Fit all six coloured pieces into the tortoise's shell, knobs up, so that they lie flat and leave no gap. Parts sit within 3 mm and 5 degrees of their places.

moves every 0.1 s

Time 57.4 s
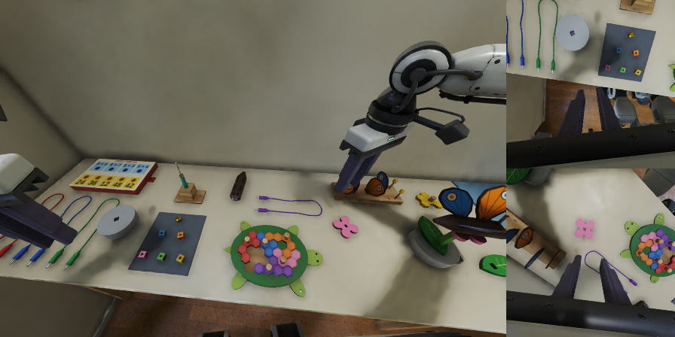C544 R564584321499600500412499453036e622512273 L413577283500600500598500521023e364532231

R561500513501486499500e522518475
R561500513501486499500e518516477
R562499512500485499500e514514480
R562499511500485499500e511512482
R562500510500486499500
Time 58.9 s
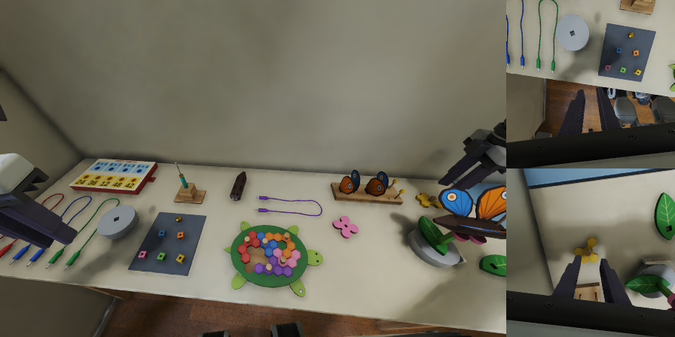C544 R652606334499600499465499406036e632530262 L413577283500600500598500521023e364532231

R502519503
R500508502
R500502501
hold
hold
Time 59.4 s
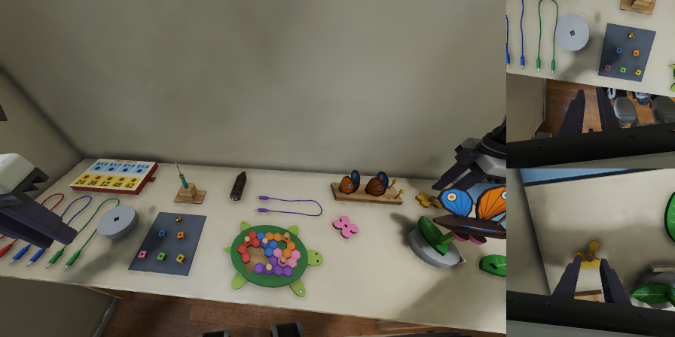C544 R652611334500600500466500406036e631531263 L413577283500600500598500521023e364532231

R501504500
R502509501
R501514501
R500516500
R500514500
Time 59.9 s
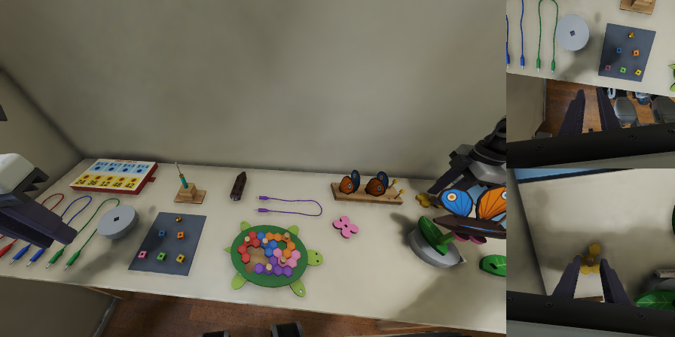C544 R653617334500600500466500406036e631533264 L413577283500600500598500521023e364532231

R500511500
R500508500
R500504500
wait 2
R500500500500500500464
hold
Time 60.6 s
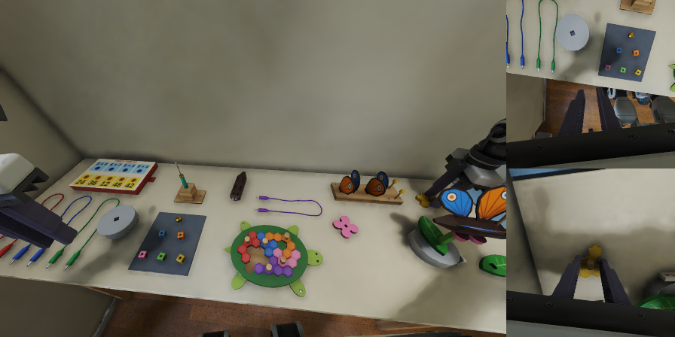C544 R653620334500600500466500406036e631534265 L413577283500600500598500521023e364532231

hold
hold
hold
hold
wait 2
R500495500
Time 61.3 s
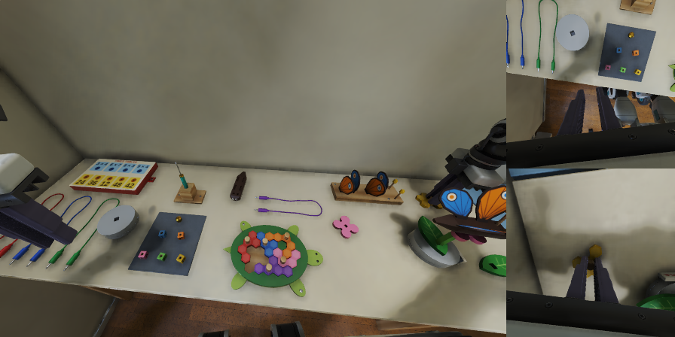C544 R653620334500600500466500406012e631534265 L413577283500600500598500521023e364532231

R500487500
R499474500
R497462500
R491452499
R484447498e502485492
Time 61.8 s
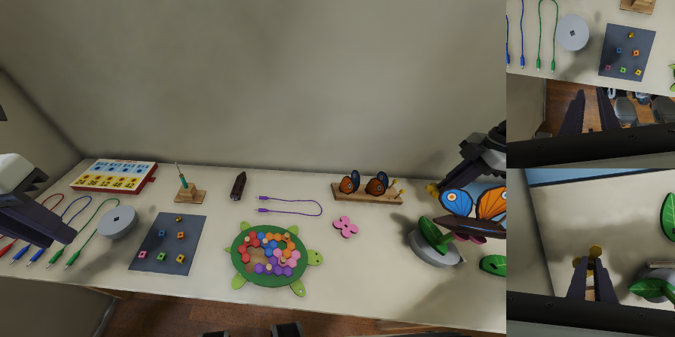C544 R651603334500600501466501406012e632530261 L413577283500600500598500521023e364532231

R474449497e501484493
R465456496e501489494
R455467495
R447477495
R443488495
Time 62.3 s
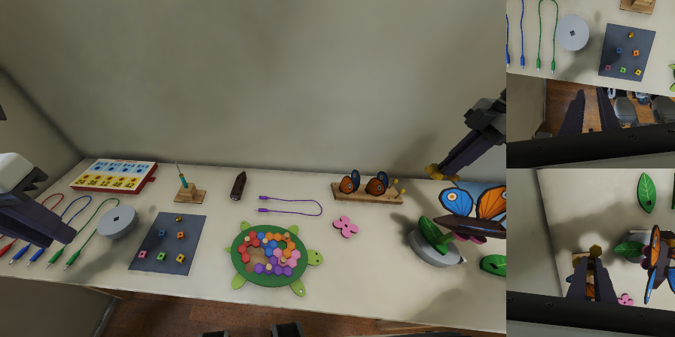C544 R633582332501600501466501406012e633525258 L413576283500600500598500521023e364532231

R441495494499501501500
R440500493499505501500
R439501493500510501500e495492509
R439501492500516502500e493488511
R440501490500520502500
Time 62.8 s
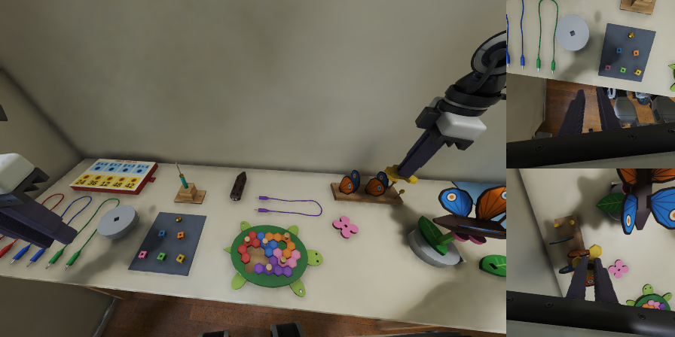C544 R597580328501600500452501412012e631521262 L413577283500600500598500521023e364532231

R440501488500522501500
R441501485500522501500
R442501483500522501500e485485518
R442501481499522502500e481482520
R442500479499522502500e478481521
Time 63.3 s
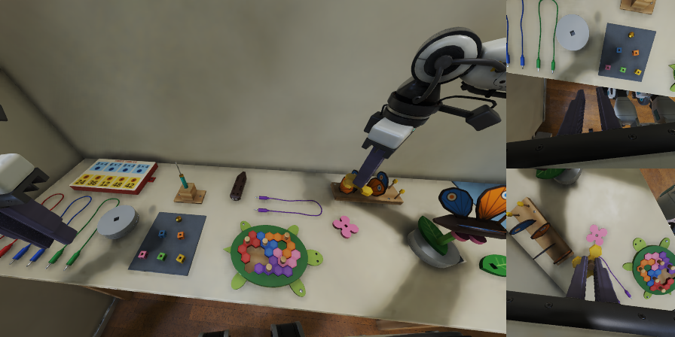C544 R565580320501600500421501439012e622513272 L413577283500600500598500521023e364532231

R443500478500522501500
R445501476500522501500
R446501474500522501500
R446500472499522501500e464478520
R446500471499522501500e459476518
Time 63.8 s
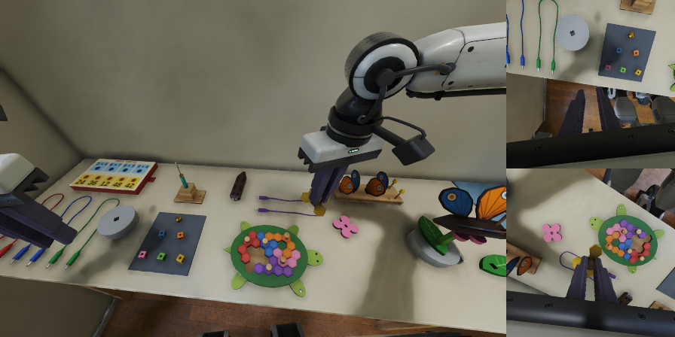C544 R538580308501600501404501472012e605502284 L413577283500600500598500521023e364532231

R447504471500522501500e455479517
R448510473500522501500e452482516
R452520474500522502500
R457531477500521502500
R467543483500519501500
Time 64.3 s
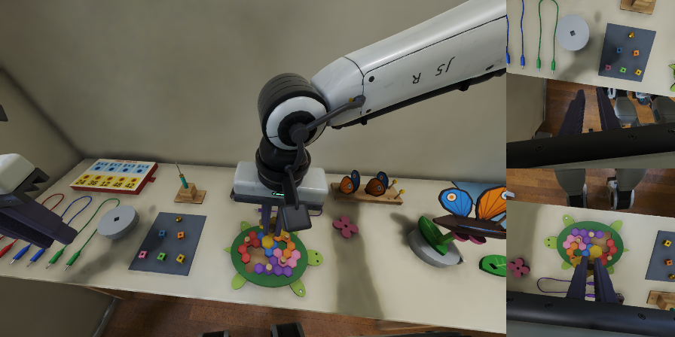C544 R509589291501600501402501517012e578493293 L413577283500600500598500521023e364532231

R477551489499516501500
R487549494500510501500
R494542498500505501500
R498530500
R500518501
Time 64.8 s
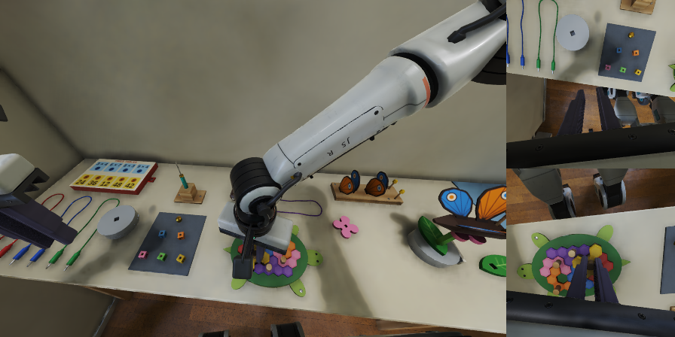C544 R502613288501600500406501534012e562502300 L413577283500600500598500521023e364532231

R500508500
hold
R500500500
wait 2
R500500501
R499501502500501500500
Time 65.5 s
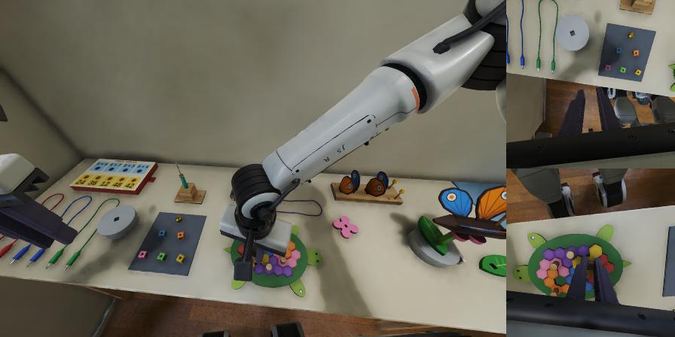C544 R502615288500600500406500534012e561503300 L413577283500600500598500521023e364532231

R499503501e497498499
R500505500
R500505500
R500506500
R500505500
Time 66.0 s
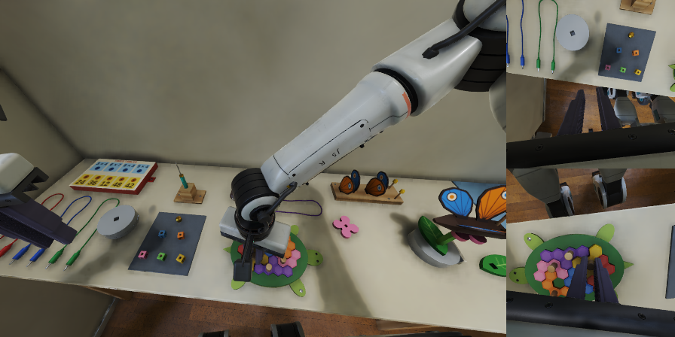C544 R502617288500600500406500534012e560503300 L413576283500600500598500521023e364532231

R500504500
R500503500
R500502500
hold
hold
R500501500500500500511
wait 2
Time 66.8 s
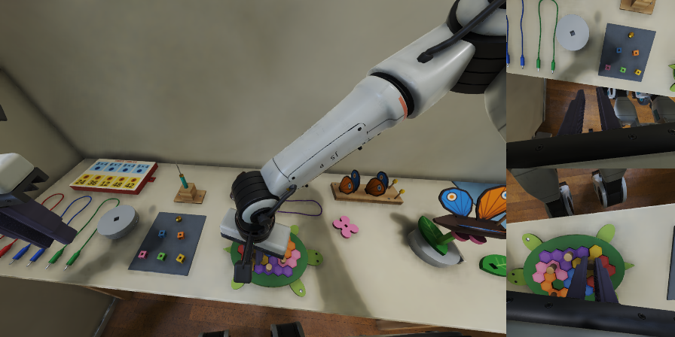C544 R502618288500600500406500534012e559504301 L413576283500600500598500521023e364532231

hold
hold
R500500500
R500496500
R500489500
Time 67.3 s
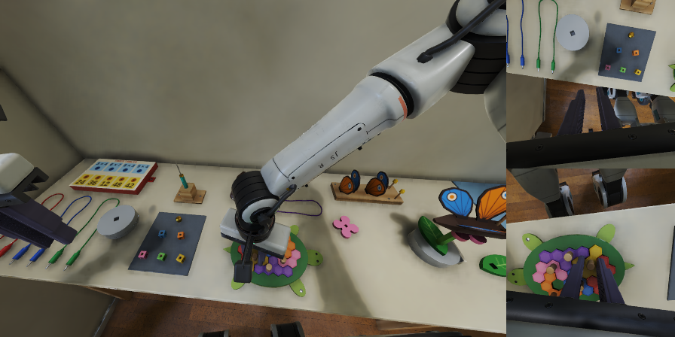C544 R502618288500600500406500534023e559504301 L413576283500600500598500521023e364532231

R500477500
R500463500
R500454500500500500540
R500452500500500500540
R500460500500500500540
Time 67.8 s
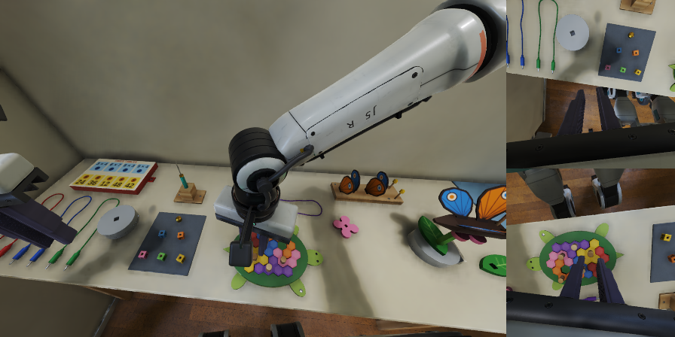C544 R502598288500600500406500534023e568495295 L413576283500600500598500521023e364532231

R500473500500500500540
R500485500499500500540
R500494500499500500540
R500500500500500499539
R500501500
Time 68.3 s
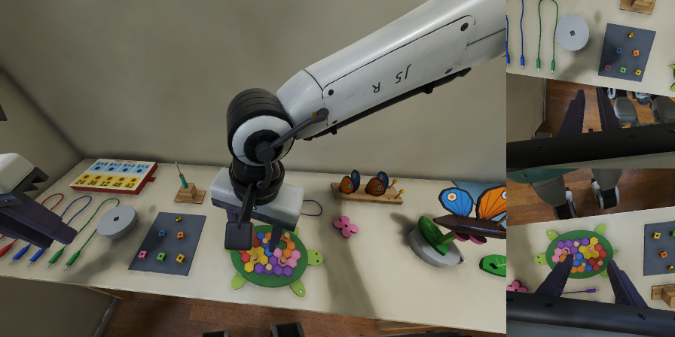C544 R502590288500600500406500534076e570492293 L413576283500600500598500521023e364532231

hold
hold
hold
hold
hold
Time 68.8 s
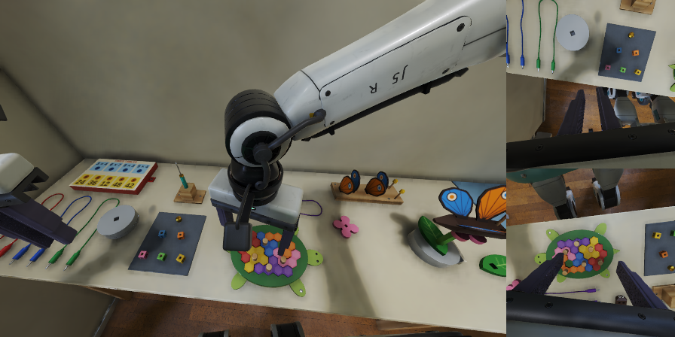C544 R502590288500600500406500534102e570492293 L413576283500600500598500521023e364532231

hold
hold
hold
hold
hold
